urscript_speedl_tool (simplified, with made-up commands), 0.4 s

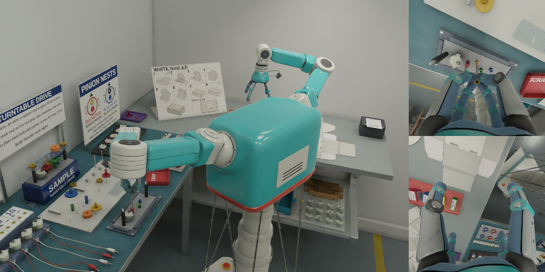R 292 681 1755, -2 100 0, -71 -1 -70, 126, tips 0 -73 123, 72 0 123, 0 72 123, -72 0 123. L -226 827 1146, -1 100 0, -77 -1 64, 6, tips 0 10 122, 9 0 122, 0 -9 122, -10 0 122. Base. Camera 925, 2 46 89, 100 -5 0

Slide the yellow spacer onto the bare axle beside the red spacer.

right: speedl(in_tool([0.000, 0.000, 0.000, 0.00, 0.00, 0.00]), a=5)
right: rq_move(0)
right: set_thumb([0.000, 0.000, 0.000])
right: set_index([0.000, 0.000, 0.000])
right: set_middle([0.000, 0.000, 0.000])
right: set_ring([0.000, 0.000, 0.000])
left: speedl(in_tool([0.003, 0.001, 0.040, 0.00, 0.00, 0.00]), a=5)
left: rq_move(255)
left: set_thumb([0.000, 0.000, 0.000])
left: set_index([0.000, 0.000, 0.000])
left: set_middle([0.000, 0.000, 0.000])
left: set_ring([0.000, 0.000, 0.000])
set_base([0.000, 0.000, 0.000])
